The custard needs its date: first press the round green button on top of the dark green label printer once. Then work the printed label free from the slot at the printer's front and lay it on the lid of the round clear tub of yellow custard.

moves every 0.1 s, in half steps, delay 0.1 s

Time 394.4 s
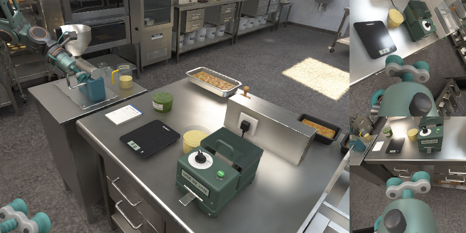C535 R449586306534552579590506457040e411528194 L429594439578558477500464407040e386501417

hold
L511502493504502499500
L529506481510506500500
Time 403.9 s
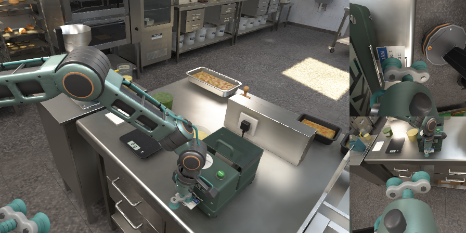C535 R449586305534552579590506457040e411528194 L510659368487599492414484452040e454557372

hold
L500500500500500500460
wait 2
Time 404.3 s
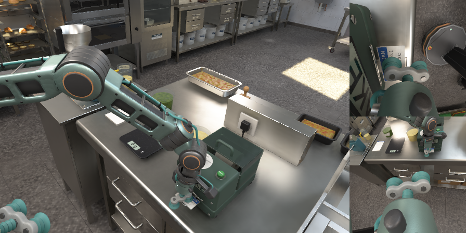C535 R449586305534552579590506457040e411528194 L510659368487599492414484452040e454557372

hold
hold
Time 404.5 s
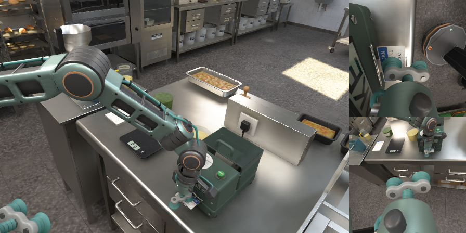C535 R449586305534552579590506457040e411528194 L510659368487599492414484452000e454557372

hold
hold
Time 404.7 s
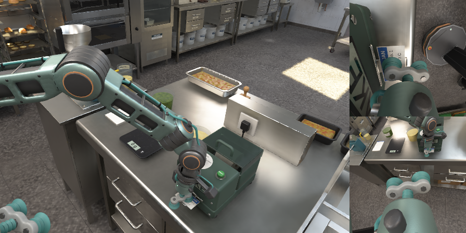C535 R449586305534552579590506457040e411528194 L510659368487599492414485452000e454557372

hold
hold
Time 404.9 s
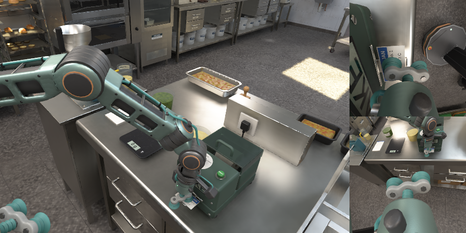C535 R449586305534552579590506457040e411528194 L510659368487599492414485452000e454557372

L492500493
L483494489
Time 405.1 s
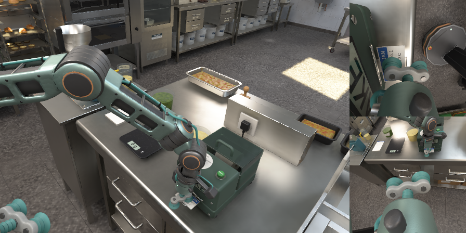C535 R449586305534552579590506457040e411528194 L510659368487599492414485451000e454557372

L466482495502500498500
L452472507505500493500e477436472
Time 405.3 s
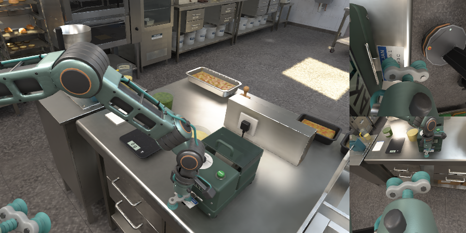C535 R449586306534552579590506457040e411528194 L508658367488599492414485452000e454555371

L449450528508500482500
L450434544511498475500
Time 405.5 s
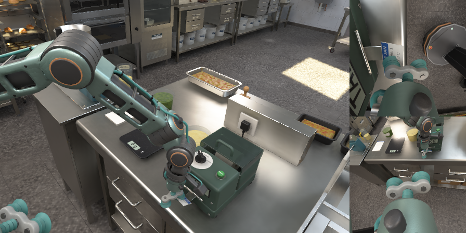C535 R449586305534552579590507457040e411528194 L503654368492600494413490451000e451548368

L462440541509498477500
L482470522506500489500
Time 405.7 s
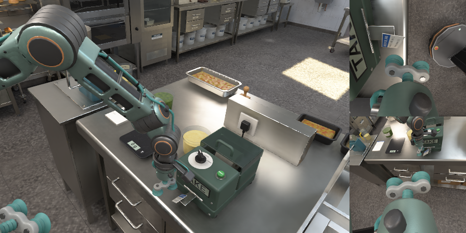C535 R449586305534551579590506457040e411528194 L497647373502600499413501450000e446536365

hold
hold
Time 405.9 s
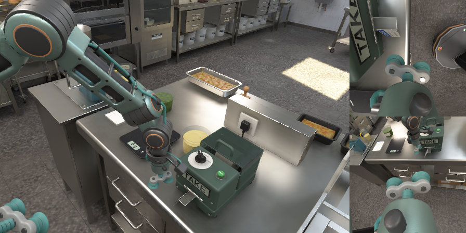C535 R449586305534551579590506457040e411528194 L496645374506600500413505451000e443531364

hold
hold
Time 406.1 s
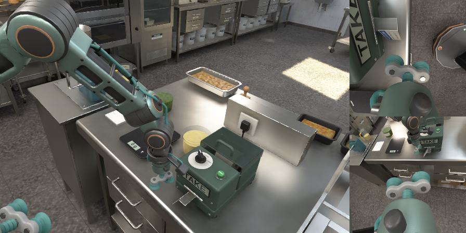C535 R449586305534552579590507457040e411528194 L496645374505600500413505451000e443532364

hold
hold
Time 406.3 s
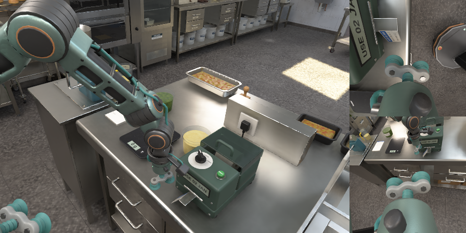C535 R449586305534552579590506457040e411528194 L496645374505600500413505451000e443532364

hold
hold
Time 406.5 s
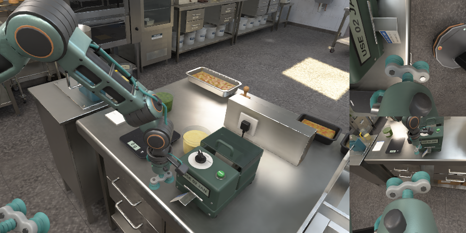C535 R449586305534551579590506457040e411528194 L496645374505600500413505451000e443532364

hold
hold
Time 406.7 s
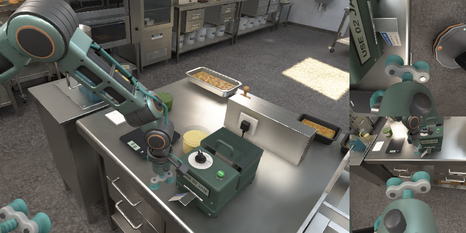C535 R449586305534552579590506457040e411528194 L496645374505600500413504451000e443532364

hold
hold
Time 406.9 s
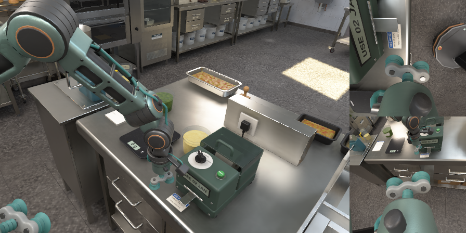C535 R449586305534552579590506457040e411528194 L496645374505600500413504451000e443532364

hold
L506522501499502504540
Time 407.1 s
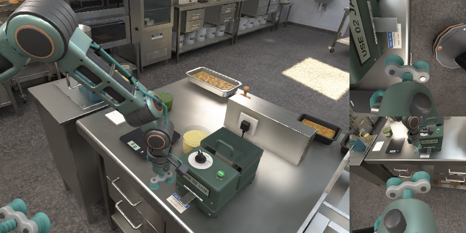C535 R449586305534552579590506457040e411528194 L496645374505600500413505451000e443532364

L513544501496504509500
L518564500495506513500
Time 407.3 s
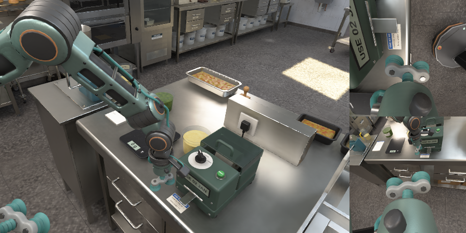C535 R449586305534551579590506457040e411528194 L497648374503600500412502452000e444533364

L523576501494508518500
L520578500493508516500
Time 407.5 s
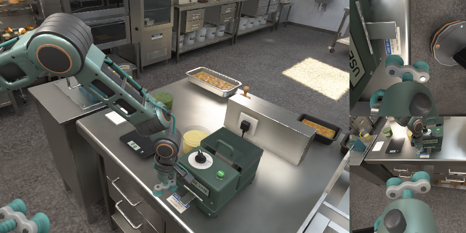C535 R449586305534552579590506457040e411528194 L499656374497600497411496454040e448540367

L515570501494506511500
L506552499
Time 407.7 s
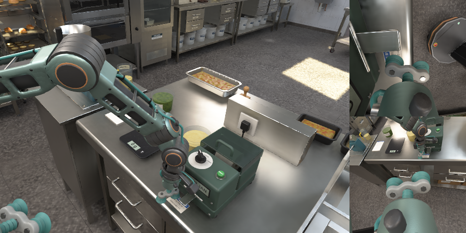C535 R449586306534552579590506457040e411528194 L502664375491599495411489457040e452550370

L502536500
L500522500500500500500
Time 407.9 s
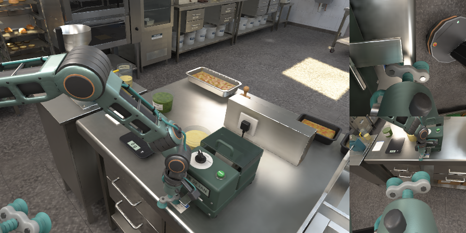C535 R449586306534552579590506457040e411528194 L502669375489599494410488457040e454557371

L500514500
L500508500
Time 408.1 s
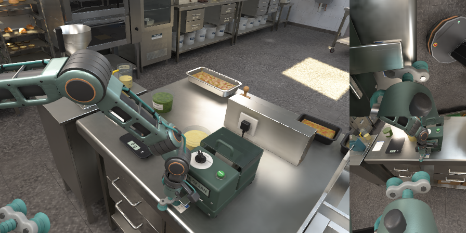C535 R449586305534551579590506457040e411528194 L502671375489599494410487457040e455559372

hold
hold
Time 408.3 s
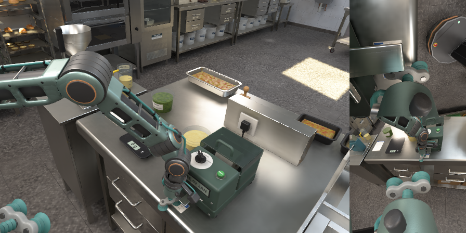C535 R449586305534552579590506457040e411528194 L502672375489599494410488457040e455560372

hold
L500502500500500500460
hold
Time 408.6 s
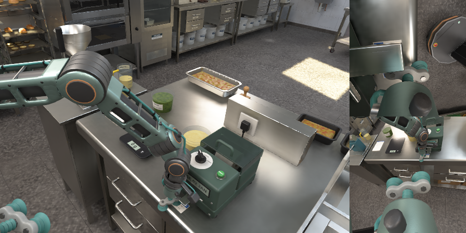C535 R449586305534552579590506457040e411528194 L502672375489599494410488457040e455560372

hold
hold
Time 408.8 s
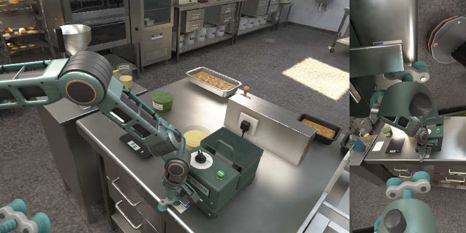C535 R449586305534552579590506457040e411528194 L502672375489599494410488457000e455560372

hold
hold
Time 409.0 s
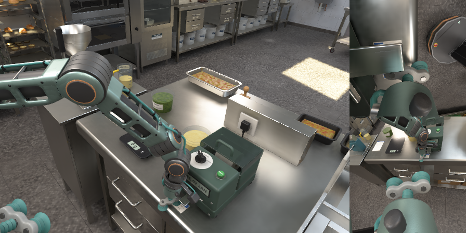C535 R449586305534552579590506457040e411528194 L502672375489599494410488457000e455560372

hold
hold
hold
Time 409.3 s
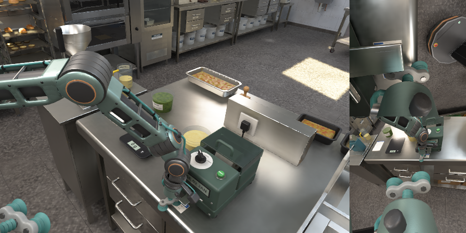C535 R449586305534552579590506457040e411528194 L502672375489599495410488457000e455560372

hold
L495488503502500498500
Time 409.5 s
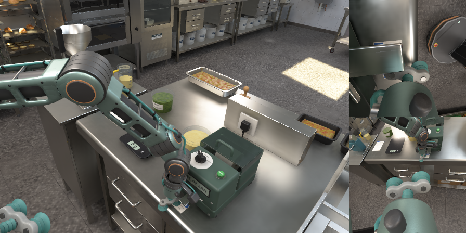C535 R449586305534552579590506457040e411528194 L502672375489599495410488457000e455560372

L488474509503500495500
L476464522504500491500
